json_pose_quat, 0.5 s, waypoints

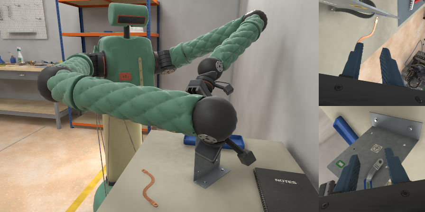R 916 -2 129, -54 52 -66, 22 -67 -71, 40. L 797 -9 173, 41 -59 -69, 22 -67 71, 28. Camera 1347 -366 409, -88 39 -28, 41 91 0
{"right": {"position": [0.916, -0.002, 0.129], "rotation": [0.346, -0.886, -0.213, 0.223], "gripper": 0.040}, "left": {"position": [0.797, -0.009, 0.173], "rotation": [0.362, 0.900, 0.185, 0.155], "gripper": 0.028}}

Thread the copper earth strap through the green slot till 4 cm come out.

{"right": {"position": [0.949, -0.061, 0.153], "rotation": [0.401, -0.876, -0.177, 0.200]}, "left": {"position": [0.793, -0.040, 0.157], "rotation": [0.317, 0.921, 0.183, 0.136], "gripper": 0.039}}
